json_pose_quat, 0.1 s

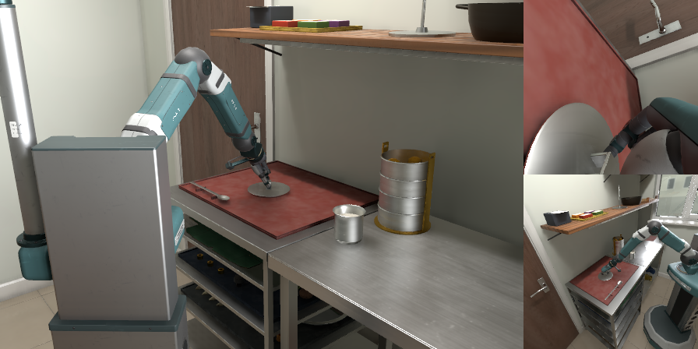R 643 -303 39, 5 -41 -91, 100 1 5, 13, tips 16 28 124, 16 68 125, 7 44 67. Base. Camera -1042 -351 636, 95 4 -32, 4 -100 -2
{"arm": {"position": [0.643, -0.303, 0.039], "rotation": [0.168, 0.693, 0.689, -0.130], "gripper": 0.013, "thumb": [0.016, 0.028, 0.124], "index": [0.016, 0.068, 0.125], "middle": [0.007, 0.044, 0.067]}, "base": [0.000, 0.000, 0.000]}

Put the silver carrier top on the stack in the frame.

{"arm": {"position": [0.640, -0.306, 0.055], "rotation": [0.168, 0.695, 0.688, -0.129], "gripper": 0.000, "thumb": [0.016, 0.040, 0.121], "index": [0.017, 0.056, 0.122], "middle": [0.007, 0.044, 0.066]}}
